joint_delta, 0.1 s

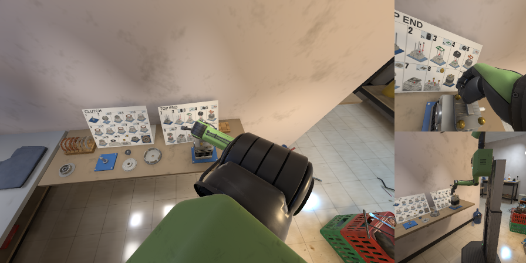R joints -12 36 110 -85 84, 388 -413 217, 8 5 -100, 34 -94 -2, 0, tips 17 56 116, 24 67 125, 6 57 124, -10 40 62. Torso joints 927. Base. Head -49 54. Camera 99 -58 892, 38 -44 -81, -75 -66 0

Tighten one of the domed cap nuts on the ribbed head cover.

R509511523450477522t498473508i499497500m501511501r500500503 B500500500 E500500
